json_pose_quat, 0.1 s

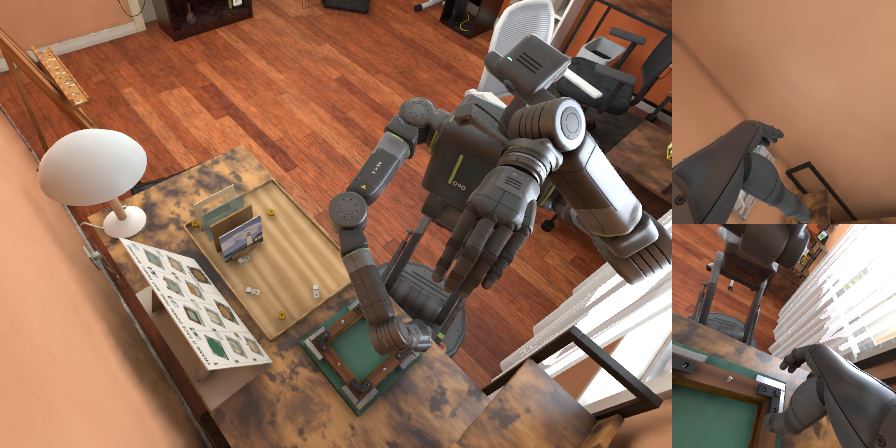R 414 48 87, 0 1 -100, -88 48 0, 69, tips 15 4 124, 24 87 125, 6 91 125, -10 40 66, -21 39 59. L 569 40 710, 59 0 -81, -81 0 -59, 96, tips 15 12 123, 21 -106 124, 4 -106 125, -13 -107 122, -28 -104 102. Base. Camera 893 35 1145, -53 -27 -81, -56 82 8
{"right": {"position": [0.414, 0.048, 0.087], "rotation": [0.002, -0.509, 0.861, 0.002], "gripper": 0.069, "thumb": [0.015, 0.004, 0.124], "index": [0.024, 0.087, 0.125], "middle": [0.006, 0.091, 0.125], "ring": [-0.010, 0.040, 0.066], "little": [-0.021, 0.039, 0.059]}, "left": {"position": [0.569, 0.040, 0.710], "rotation": [0.219, -0.673, 0.672, -0.218], "gripper": 0.096, "thumb": [0.015, 0.012, 0.123], "index": [0.021, -0.106, 0.124], "middle": [0.004, -0.106, 0.125], "ring": [-0.013, -0.107, 0.122], "little": [-0.028, -0.104, 0.102]}, "base": [0.000, 0.000, 0.000]}

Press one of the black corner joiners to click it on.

{"right": {"position": [0.415, 0.049, 0.087], "rotation": [0.000, -0.430, 0.903, 0.004], "gripper": 0.048, "thumb": [0.015, 0.016, 0.124], "index": [0.024, 0.075, 0.125], "middle": [0.006, 0.079, 0.125]}, "left": {"rotation": [0.219, -0.673, 0.673, -0.217]}}
